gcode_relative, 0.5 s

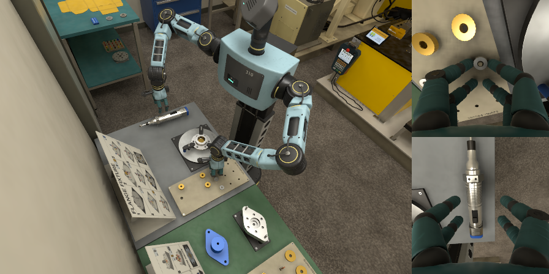R 317 -349 101, 0 0 -100, -36 -93 0, 59, tips 19 -38 131, 19 38 131, -19 37 131, -19 -38 131. L 363 106 15, 0 0 -100, -62 -78 0, 20, tips 18 18 131, 19 -18 131, -19 -12 131, -19 12 131. Base. Camera 845 428 1079, -45 -38 -81, -69 72 5

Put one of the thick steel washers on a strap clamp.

T1 G91 G1 X0.0 Y0.0 Z0.0 A0.0 B0.0 C0.0 S59.2
T2 G91 G1 X0.0 Y0.0 Z0.0 A0.0 B0.0 C0.0 S0.0
T2 M100 (thumb) 0.0 -26.3 -13.1
T2 M100 (index) 0.0 37.5 -22.3
T2 M100 (middle) 0.0 33.3 -23.5
T2 M100 (ring) 0.0 -33.3 -23.5
